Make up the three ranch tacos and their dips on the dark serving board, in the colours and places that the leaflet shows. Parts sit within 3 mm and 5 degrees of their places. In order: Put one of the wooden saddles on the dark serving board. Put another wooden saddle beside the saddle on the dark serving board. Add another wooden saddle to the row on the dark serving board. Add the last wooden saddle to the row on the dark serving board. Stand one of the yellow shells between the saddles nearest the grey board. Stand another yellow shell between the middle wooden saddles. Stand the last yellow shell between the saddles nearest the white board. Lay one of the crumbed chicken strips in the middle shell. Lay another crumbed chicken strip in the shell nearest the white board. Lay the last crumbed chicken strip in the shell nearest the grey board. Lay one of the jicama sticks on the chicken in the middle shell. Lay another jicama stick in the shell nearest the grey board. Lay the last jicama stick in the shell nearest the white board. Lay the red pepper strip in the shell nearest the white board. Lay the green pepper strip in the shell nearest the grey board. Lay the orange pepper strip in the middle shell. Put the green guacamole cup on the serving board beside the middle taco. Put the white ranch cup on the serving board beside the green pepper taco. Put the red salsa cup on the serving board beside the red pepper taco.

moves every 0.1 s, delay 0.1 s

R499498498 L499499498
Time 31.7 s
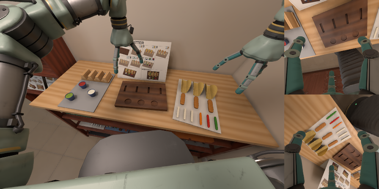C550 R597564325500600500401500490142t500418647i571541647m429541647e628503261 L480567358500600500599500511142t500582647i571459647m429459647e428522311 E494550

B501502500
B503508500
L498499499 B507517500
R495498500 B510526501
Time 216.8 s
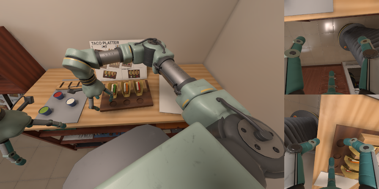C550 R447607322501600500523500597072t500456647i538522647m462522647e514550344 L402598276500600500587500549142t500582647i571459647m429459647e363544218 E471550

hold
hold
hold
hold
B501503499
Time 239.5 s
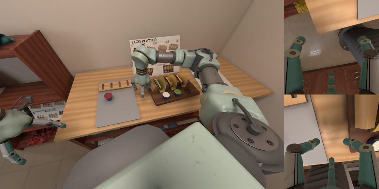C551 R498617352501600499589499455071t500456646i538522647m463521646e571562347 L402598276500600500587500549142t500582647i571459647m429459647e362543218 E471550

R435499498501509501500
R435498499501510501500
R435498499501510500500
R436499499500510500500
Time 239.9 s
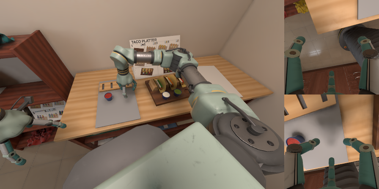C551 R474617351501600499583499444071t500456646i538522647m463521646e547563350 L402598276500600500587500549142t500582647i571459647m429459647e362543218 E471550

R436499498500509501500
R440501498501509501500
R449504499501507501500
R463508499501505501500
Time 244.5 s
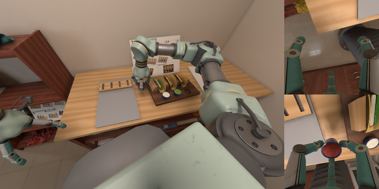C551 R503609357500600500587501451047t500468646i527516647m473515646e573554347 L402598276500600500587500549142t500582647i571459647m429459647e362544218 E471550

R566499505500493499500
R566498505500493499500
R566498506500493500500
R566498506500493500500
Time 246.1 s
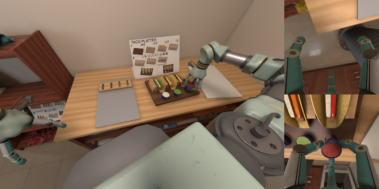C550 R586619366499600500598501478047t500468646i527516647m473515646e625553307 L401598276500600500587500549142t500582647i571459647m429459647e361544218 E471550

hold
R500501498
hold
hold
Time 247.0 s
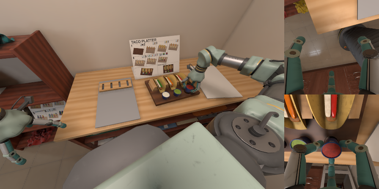C550 R585624366499600500598501478047t500468646i527516647m473515646e625554307 L401598276500600500587500549142t500582647i571459647m429459647e361544218 E471550

R499508498
R499507499
R499504498
hold
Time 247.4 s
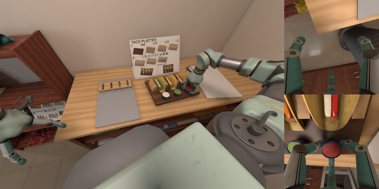C550 R585627365499600500598501478047t500468646i527516647m473515646e624554308 L401598276500600500587500549142t500582647i571459647m429459647e361544218 E471550

hold
R500499499t500503499i495497498m504498499
Rt500501499i498499499m502499499
R500498499t500499500i501500500m499500500
R500497499t500498500i502501500m498501500
Rt500497500i503502500m497502500
R500496499t500496500i504502500m497502500
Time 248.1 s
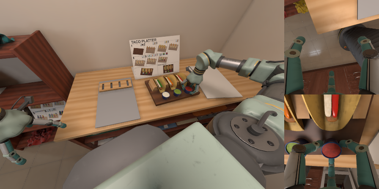C550 R585628365499600500598501478050t500466646i528516646m472516646e624554308 L401598276500600500587500549142t500582647i571459647m429459647e361544218 E471550

R500495498t500495500i506503500m495503500
R499491498
R499486499i503502500
R499474499t500491500i508505500m491505500
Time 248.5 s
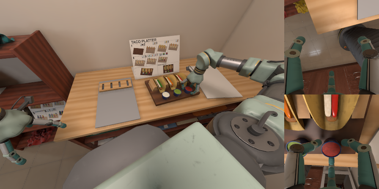C550 R585626365499600500598501478061t500461646i534519646m467518646e624554308 L401598276500600500587500549142t500582647i571459647m429459647e361544218 E471550

R499462499500499499500t500483500i515509500m485509500
R499452499t500483500i515509500m485509500
R498446498i510506500m490506500
R498443498
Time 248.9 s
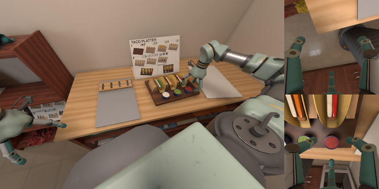C550 R585617365500600500598500479085t500449647i544525647m457524646e625553307 L401598276500600500587500549142t500582647i571459647m429459647e361544218 E471550

R497442498
R495442499
R492443499
R484454499
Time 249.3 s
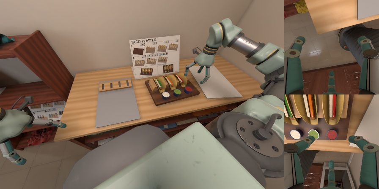C550 R584594365500600500598500479100t500442646i550529647m450528646e624551309 L401598276500600500587500549142t500582647i571459647m429459647e361544218 E471550

R475468500
R476487500
R483500499
R492505499
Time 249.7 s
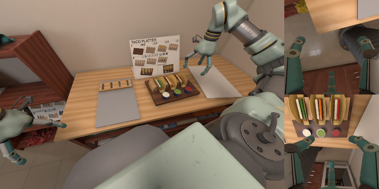C550 R577581366500600500598500479100t500442646i550529647m450528646e619549316 L401598276500600500587500549142t500582647i571459647m429459647e362544218 E471550

R497503498
hold
hold
hold
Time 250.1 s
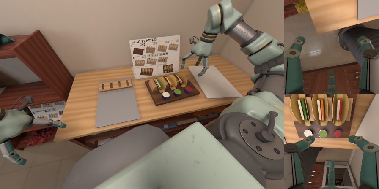C550 R575583366500600500598500479100t500442646i550529647m450528646e618550316 L401598276500600500587500549142t500582647i571459647m429459647e361544218 E471550

hold
hold
hold
hold
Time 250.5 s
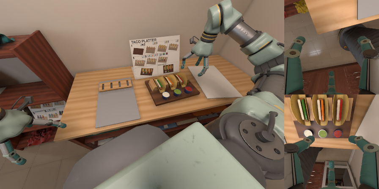C550 R575583366500600500598500479100t500442646i550529647m450528646e618550316 L401598276500600500587500549142t500582647i571459647m429459647e362544218 E471550

hold
hold
hold
hold
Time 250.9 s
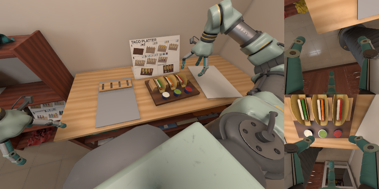C550 R575583366500600500598500479100t500442646i550529647m450528646e618550316 L401598276500600500587500549142t500582647i571459647m429459647e362544218 E471550

done
